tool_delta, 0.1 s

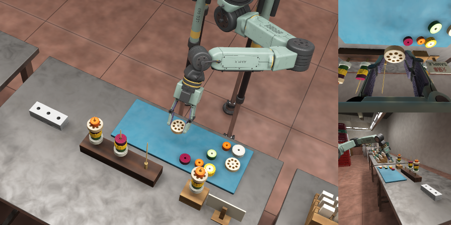R 135 1305 944, -20 87 -45, 91 0 -41, 50. Base. Camera 1457, 6 80 60, 100 -8 0

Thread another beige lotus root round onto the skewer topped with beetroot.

R458466493502499503499 B500500500
